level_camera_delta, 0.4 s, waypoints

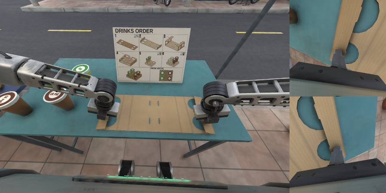R 290 438 198, 35 94 -1, 94 -35 -4, 0. L -196 438 216, -34 94 1, 94 35 -3, 0. Base. Head 2 52. Camera 462, 0 79 62, 100 0 0

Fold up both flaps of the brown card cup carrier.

R498506500500499504500 L503506501500500496500 B500500500
